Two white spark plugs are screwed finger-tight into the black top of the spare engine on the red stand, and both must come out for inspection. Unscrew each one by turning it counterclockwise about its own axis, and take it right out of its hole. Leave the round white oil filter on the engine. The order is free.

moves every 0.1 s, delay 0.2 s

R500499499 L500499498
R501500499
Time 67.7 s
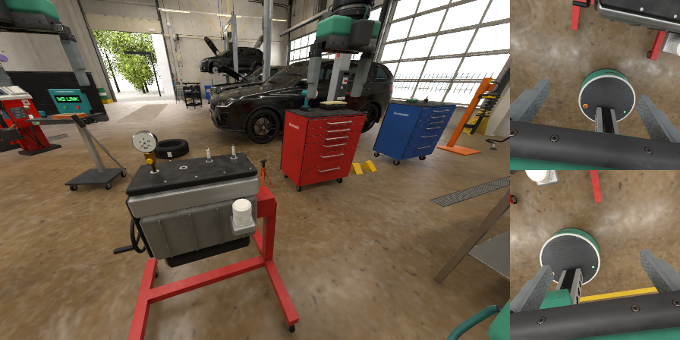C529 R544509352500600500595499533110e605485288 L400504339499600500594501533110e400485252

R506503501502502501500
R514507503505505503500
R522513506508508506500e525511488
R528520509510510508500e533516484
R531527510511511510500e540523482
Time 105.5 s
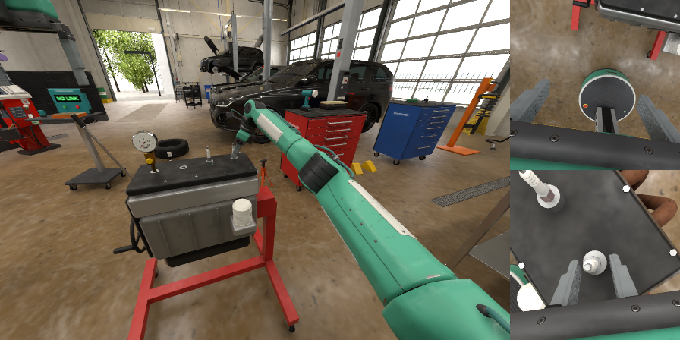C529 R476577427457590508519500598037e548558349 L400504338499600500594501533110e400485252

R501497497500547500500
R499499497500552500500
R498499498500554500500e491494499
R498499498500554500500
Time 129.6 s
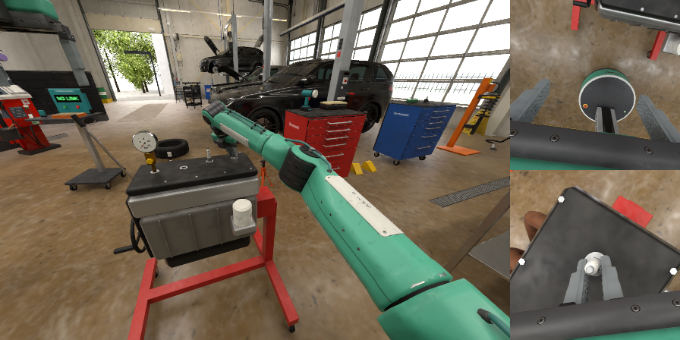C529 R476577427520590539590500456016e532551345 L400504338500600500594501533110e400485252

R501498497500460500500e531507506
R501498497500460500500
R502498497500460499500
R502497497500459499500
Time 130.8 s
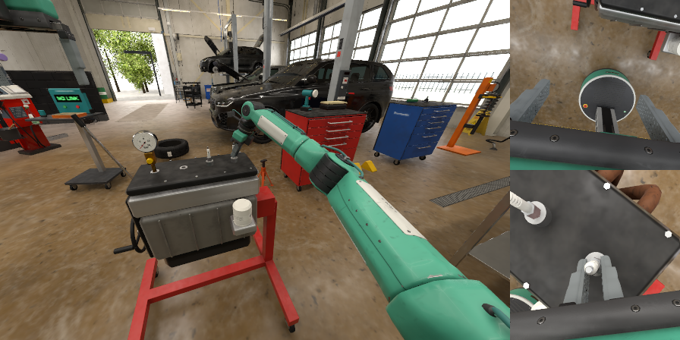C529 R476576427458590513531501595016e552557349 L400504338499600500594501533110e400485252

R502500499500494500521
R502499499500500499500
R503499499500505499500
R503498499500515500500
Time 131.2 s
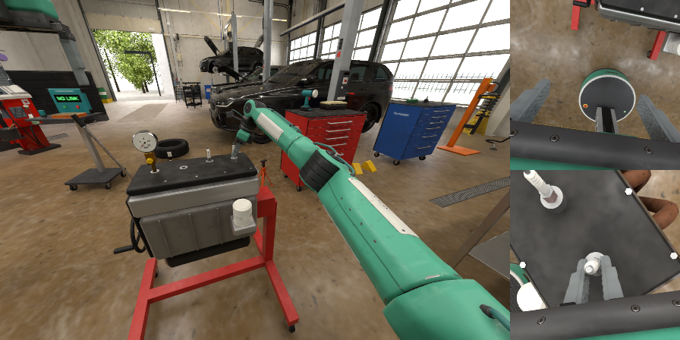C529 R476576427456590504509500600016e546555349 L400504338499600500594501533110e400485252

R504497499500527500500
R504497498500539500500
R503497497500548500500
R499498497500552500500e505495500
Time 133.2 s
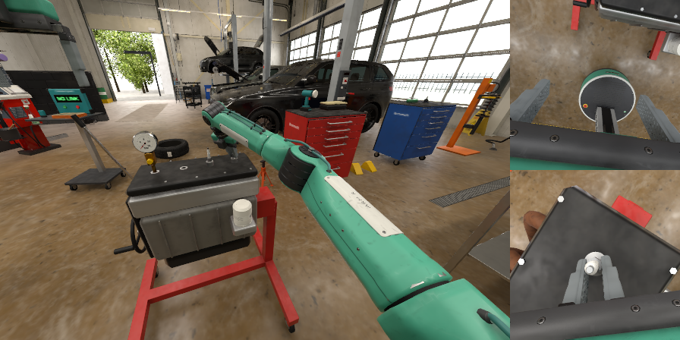C529 R476577427520590539590500456017e532551345 L400504338500600500594501533110e400485252

R501497498500460500500e534507504
R502497498500459500500
R502497498500460500500
R502497498500460500500
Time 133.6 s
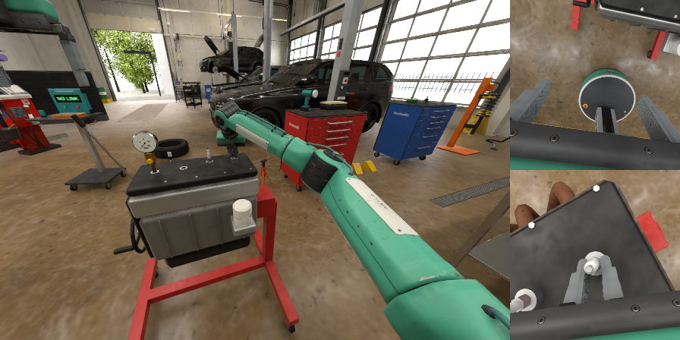C529 R476577427496590544600501508016e549555349 L400504338499600500594501533110e400485251

R502497498500460500500
R502497499501460500500
R502497499501460500500
R502497499501461500500
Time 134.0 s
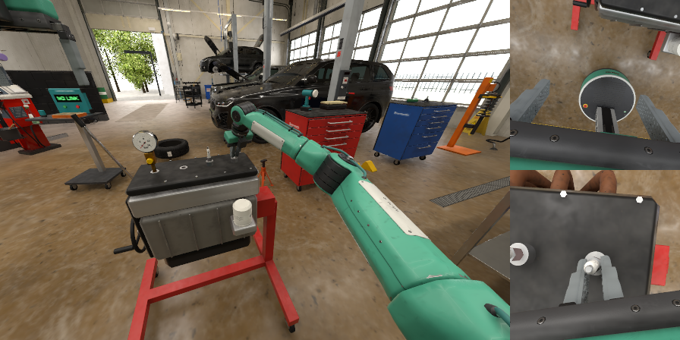C529 R476577427472590534578501563016e557558349 L400504338499600500594501533110e400485251

R502498499501463500500
R501498499501470500500
R501499499501478500500
R501499499501486500500
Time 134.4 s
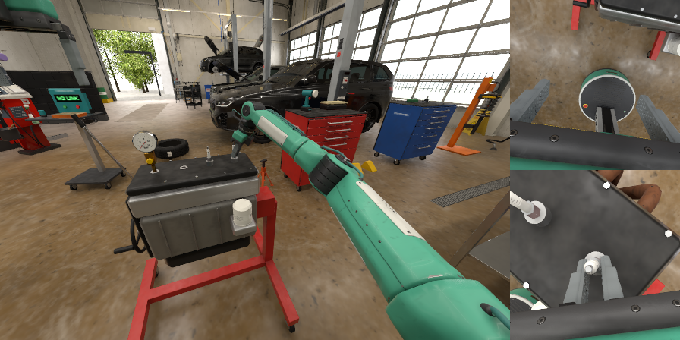C529 R476577427457590511526501597016e550557349 L400504338499600500594501533110e400485252

R502499499500493500500
hold
hold
hold
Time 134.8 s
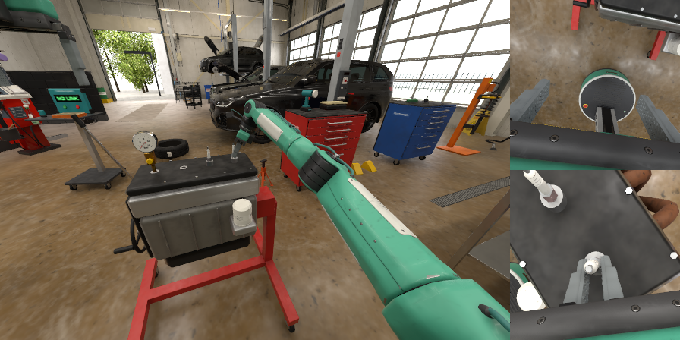C529 R476577427456590503509500600016e545555348 L400504338499600500594501533110e400485252

R502499499500502500521
R502499499500506500500
R502498498500516500500e517504502
R502497498500526499500
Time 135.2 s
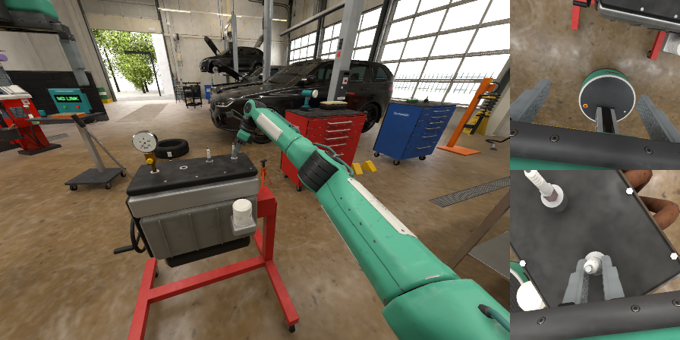C529 R476577427456590504509500600028e545555349 L400504338499600500594501533110e400485252

R502497497500538499500
R500497497500547500500
R499498497500552500500
R499499498500554500500
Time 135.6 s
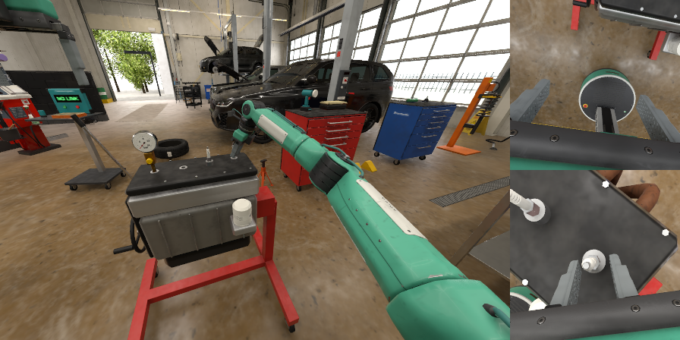C529 R476576427461590519544500590037e554557350 L400504338499600500594501533110e400485252

R499499498500555500500e479488498
R499499498500554500500
R499499499500553500500
R499501500500551500500
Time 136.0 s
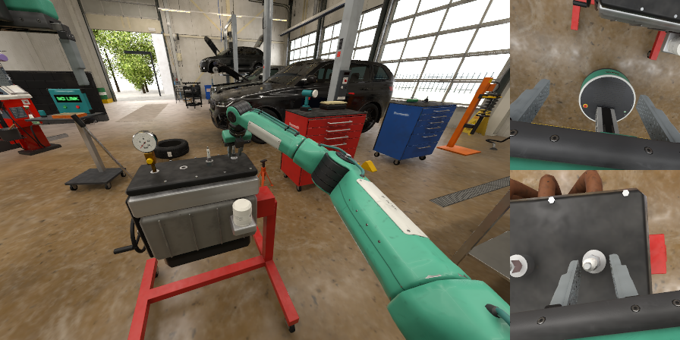C529 R476576427486590541595500532037e553556349 L400504338499600500594501533110e400485252

R500501500500544500500
R501500499500534499463
R502500499501521499500
R501500499501510500500
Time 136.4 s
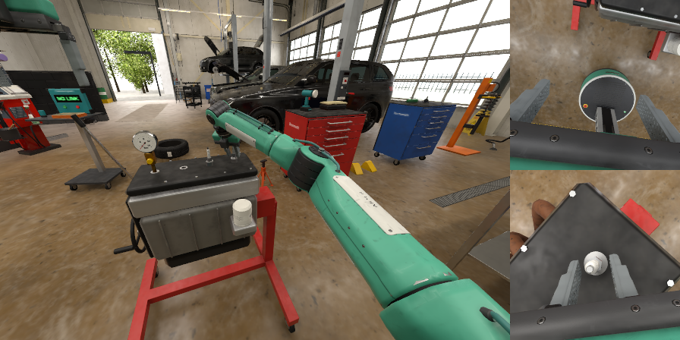C529 R476576427517590540592500461037e534551346 L400504338499600500594501533110e400485252

R502500499500502500500
R502499499500497500500
R501499499500489500500
R501498499500482500500e523503507
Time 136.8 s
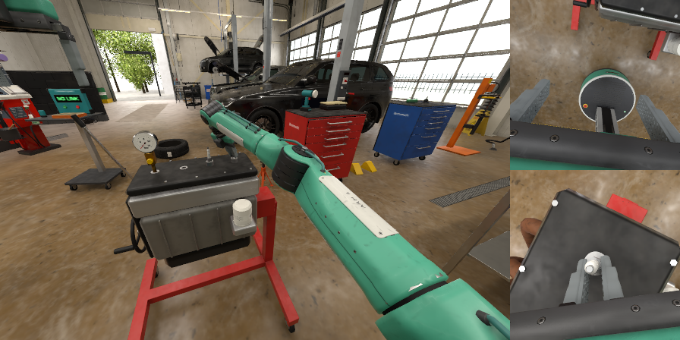C529 R476577427525590536583500444016e527550343 L400504338499600500594501533110e400485252

R501498498500473501500
R501498498500466501500
R501497498500462500500
R501497498500460500500e533508504
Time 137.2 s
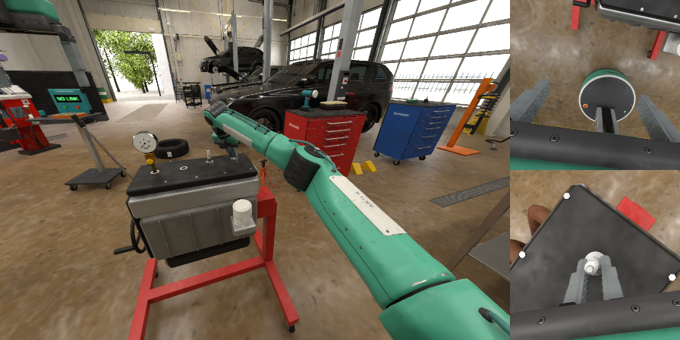C529 R476577427515590541594500466016e536552346 L400504338500600500594501533110e400485251

R502497498500459500500
R502497498500459500500
R502497498500459500500
R502497498501459500500
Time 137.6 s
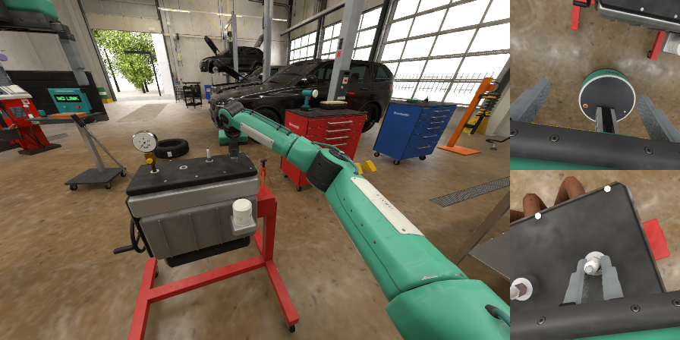C529 R476576427490590542597501523016e552555349 L400504338499600499594501533110e400485252

R502497498501460500500e502502501
R502497499501460500500
R502498499501461500500
R502498499501463500500
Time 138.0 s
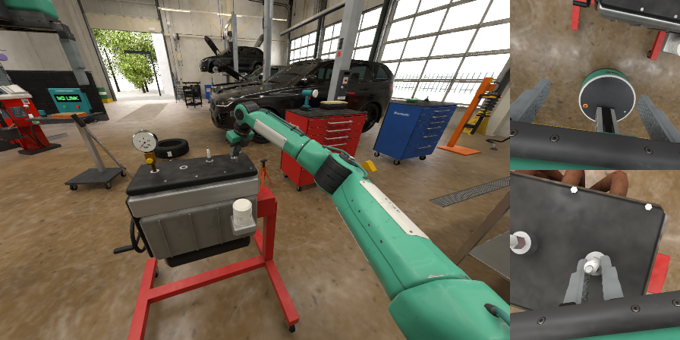C529 R476576427467590529568501573016e557558349 L400504338499600500594501533110e400485252

R502499499501470500500
R501499499501477500500
R501499499500486500500
R501499499500493500521
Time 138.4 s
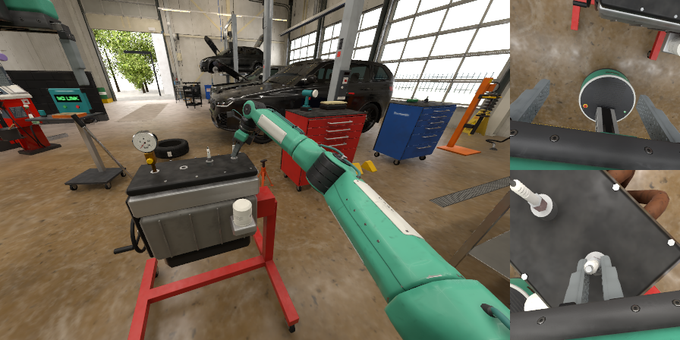C529 R476576427457590509522500598016e550557349 L400504338499600500594501533110e400485252

R502499499501500500500
R502499499500505500500
R502498498500515500500
R501497497500526500500e522508503
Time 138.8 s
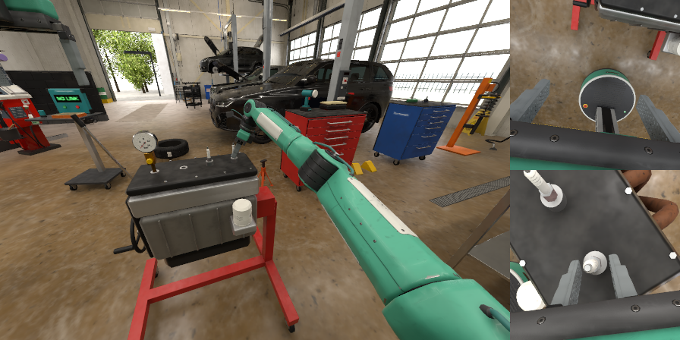C529 R476576427456590504509500600037e546555349 L400504338499600500594501533110e400485252

R502497497500539500500
R501498497500547500500
R499498497500552500500e504496500
R498498498500554500500
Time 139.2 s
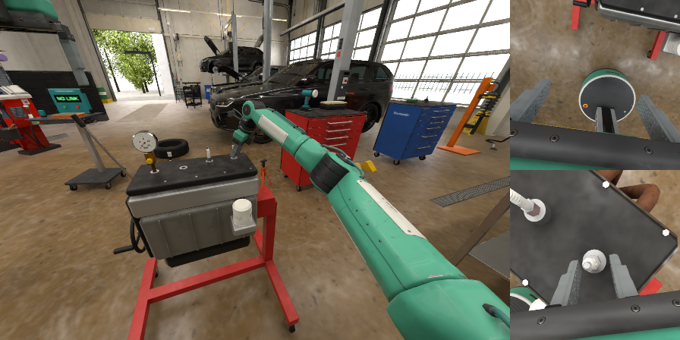C529 R476576427461590520545500589037e555558350 L400504338499600500594501533110e400485252

R499498498500555500500
R499499498500555500500
R499500499500553500500e453486495
R499501500500551500500
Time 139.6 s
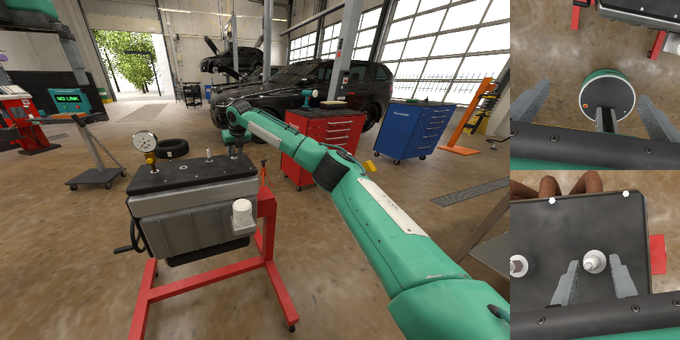C529 R476575427486590542595500532037e553555349 L400503338499600500594501533110e400485252

R500500500500543500500
R501501499500533500463
R502500499500521500500
R502500499500510500500
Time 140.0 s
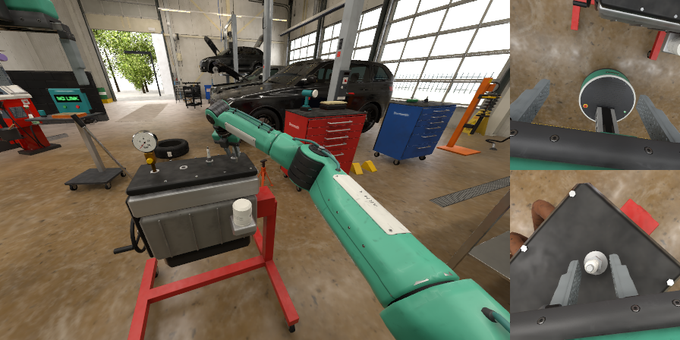C529 R476576427517590540592500461037e534550346 L400504338499600500594501533110e401485252

hold
R502499499501497500500
R501499499501489500500
R501499499500482500500
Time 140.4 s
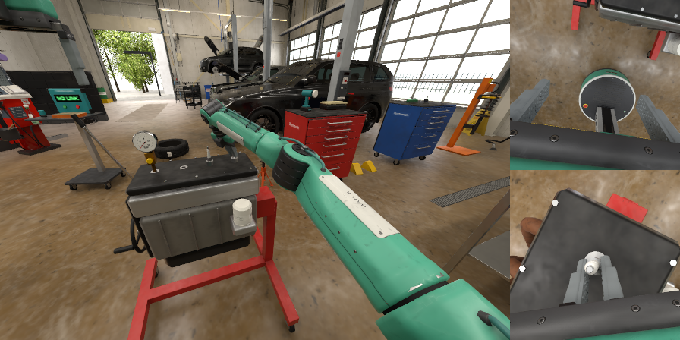C529 R476576427525590536583500444016e526549343 L400503338499600500594501533110e400485252

R501498498500473500500e532503509
R501498498500466500500
R501497498500462500500
R502497498500460500500
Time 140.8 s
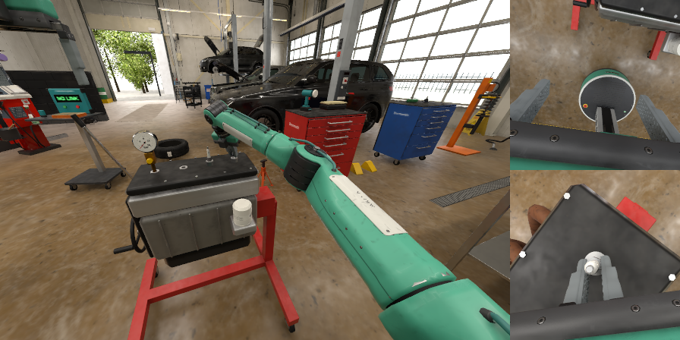C529 R476576427515590541594500466016e536551346 L400504338500600500594501533110e400485252

R502497498500459500500
R502497498500459500500
R502497498500460500500
R502497498500460500500e508503501
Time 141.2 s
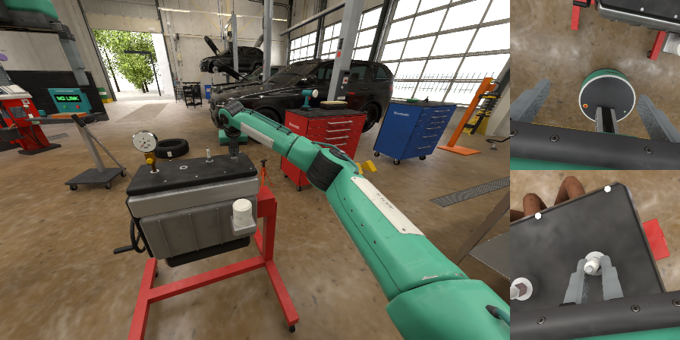C529 R476576427490590542597500523016e552555349 L400504338499600500594501533110e400485252

R502497498501460500500
R502497499501460500500
R502498499501460500500
R502498499501463500500
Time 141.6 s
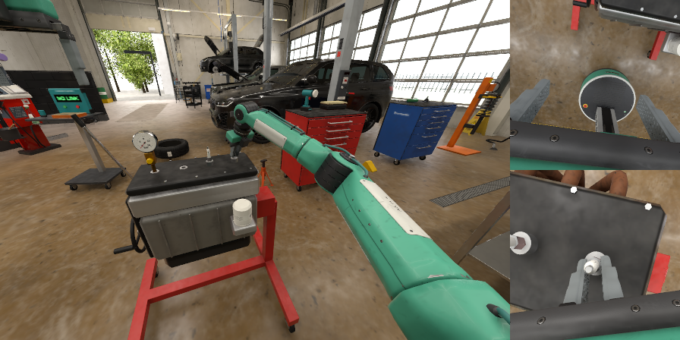C529 R476576427468590529568501573016e557557349 L400504338499600500594501533110e400485252

R501499499501470500500
R501499499501477500500
R501499499500486500500
R502499499500493500500
